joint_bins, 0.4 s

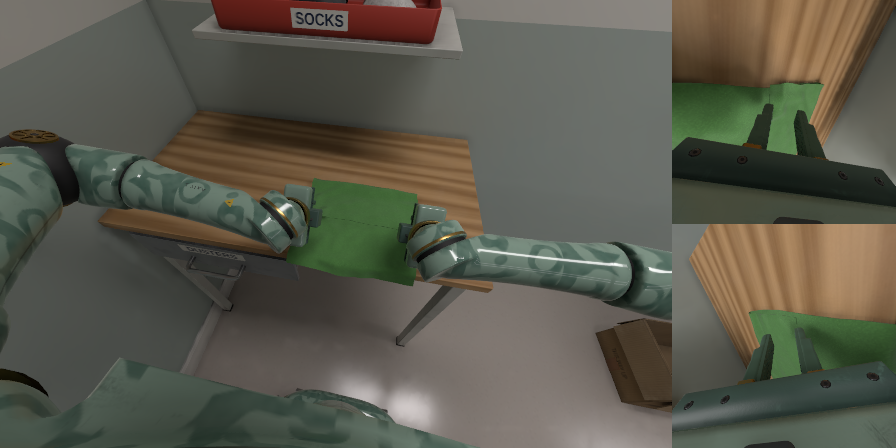R joints 75 31 -95 120 50 -104 36, 506 -90 846, 70 1 -71, -71 0 -70, 29. L joints 85 40 -106 124 49 -94 37, 506 145 847, 69 0 -72, 72 0 69, 28. Torso joints 276. Base. Head 11 54. Camera 163 14 1301, 57 12 -81, 20 -98 0

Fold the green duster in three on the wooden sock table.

128 128 129 131 133 124 129 73 128 129 128 131 129 125 130 73 128 128 128 128 128 128
